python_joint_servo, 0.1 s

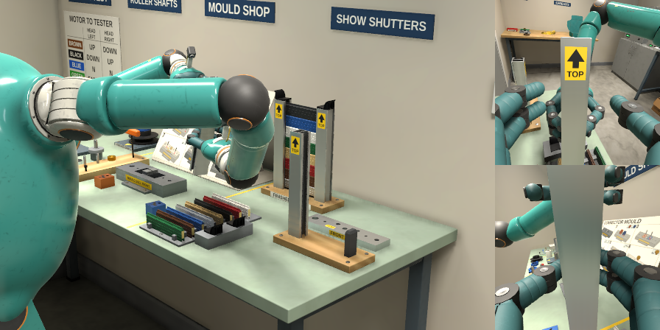R joints 74 93 -99 119 -122 -50 -71, 441 -197 231, 48 87 13, 87 -48 -8, 21, tips 0 -19 144, 12 19 147, -12 20 146. L joints 82 11 -26 57 -63 85 -152, 462 -167 314, -50 -85 -19, -87 49 7, 69, tips 0 44 146, 12 -42 147, -12 -42 147. Torso joints 466. Base. Camera -780 -1282 652, 75 59 -29, 62 -79 0
right.servo_j([1.287, 1.626, -1.726, 2.078, -2.123, -0.866, -1.245])
right.gripper.move(0.021)
right.move_thumb(0.000, -0.019, 0.144)
right.move_index(0.012, 0.019, 0.147)
right.move_middle(-0.012, 0.020, 0.146)
left.servo_j([1.432, 0.197, -0.447, 0.991, -1.094, 1.490, -2.660])
left.gripper.move(0.069)
left.move_thumb(0.000, 0.044, 0.146)
left.move_index(0.012, -0.042, 0.147)
left.move_middle(-0.012, -0.042, 0.147)
torso.move(0.466)
base.move(0.000, 0.000, 0.000)

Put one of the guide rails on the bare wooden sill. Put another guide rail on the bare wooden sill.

right.servo_j([1.286, 1.627, -1.726, 2.077, -2.125, -0.868, -1.243])
right.gripper.move(0.006)
right.move_thumb(0.000, 0.010, 0.129)
right.move_index(0.012, -0.006, 0.135)
right.move_middle(-0.012, -0.005, 0.136)
left.servo_j([1.475, 0.243, -0.411, 0.998, -1.072, 1.521, -2.669])
left.gripper.move(0.070)
left.move_thumb(0.000, 0.045, 0.146)
left.move_index(0.012, -0.044, 0.147)
left.move_middle(-0.012, -0.043, 0.147)
